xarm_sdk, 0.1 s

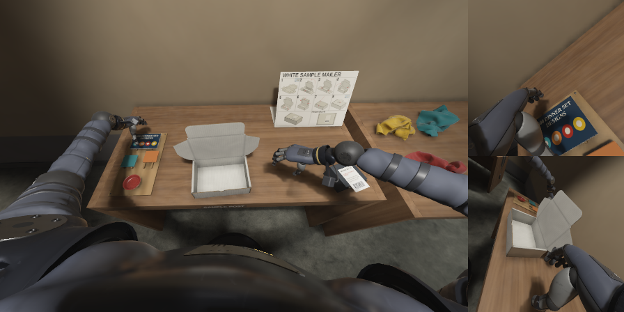R 441 -150 172, 5 13 -99, 36 92 14, 72, tips 15 3 124, 21 90 126, 4 90 126, -12 92 121, -27 93 108. L 592 574 89, 0 0 -100, -99 -16 0, 96, tips 15 21 118, 21 -115 119, 4 -116 120, -12 -117 116, -28 -114 95. Base. Head 8 57. Camera 119 10 720, 53 8 -84, 14 -99 0
right.set_servo_cartesian([440.9, -149.6, 171.9, 172.0, -0.3, 158.6])
right.set_gripper_position(638)
right.move_thumb(15.0, 3.2, 124.2)
right.move_index(21.4, 90.2, 125.6)
right.move_middle(3.8, 90.3, 125.7)
right.move_ring(-12.1, 91.6, 121.2)
right.move_little(-27.3, 92.8, 107.9)
left.set_servo_cartesian([592.4, 573.7, 89.0, -179.9, 0.0, -80.7])
left.set_gripper_position(850)
left.move_thumb(15.4, 21.2, 117.5)
left.move_index(21.0, -115.1, 118.7)
left.move_middle(3.6, -115.8, 119.9)
left.move_ring(-12.5, -116.5, 115.7)
left.move_little(-28.0, -113.6, 95.5)
base.move(0.0, 0.0, 0.0)
head.move(8.1, 57.3)

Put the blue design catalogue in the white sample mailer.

right.set_servo_cartesian([440.7, -149.7, 172.1, 172.0, -0.3, 158.6])
right.set_gripper_position(634)
right.move_thumb(15.2, 3.3, 124.2)
right.move_index(21.4, 90.1, 125.6)
right.move_middle(3.9, 89.6, 125.3)
right.move_ring(-12.1, 91.7, 121.2)
right.move_little(-27.8, 92.2, 107.9)
left.set_servo_cartesian([592.4, 574.2, 81.9, -179.9, 0.1, -80.9])
left.move_thumb(15.5, 21.5, 117.4)
left.move_index(20.9, -115.4, 117.8)
left.move_middle(3.6, -115.3, 119.7)
left.move_ring(-12.6, -116.2, 115.5)
left.move_little(-28.0, -113.6, 95.6)
